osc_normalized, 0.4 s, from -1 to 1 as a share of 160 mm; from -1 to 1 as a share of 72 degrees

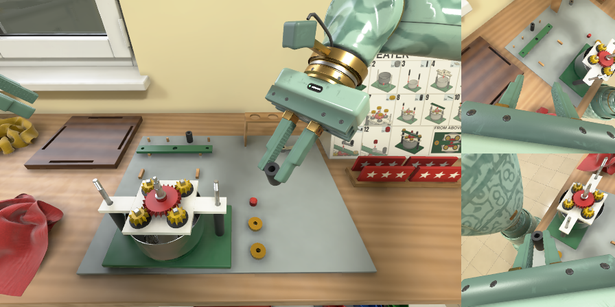R 394 -59 1073, -47 49 -74, 73 68 -1, 18. L 540 366 1089, 30 -53 -80, -87 -49 0, 50. Base. Head 0 42. Camera 193 0 1280, 74 0 -67, 0 -100 0

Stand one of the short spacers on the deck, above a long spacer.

[0.115, 0.337, 0.016, 0.157, 0.148, 0.019, 1.00, 0.000, 0.000, 0.000, 0.000, 0.000, 0.000, 0.10, 0.000, 0.000, 0.000, 0.000, 0.000]
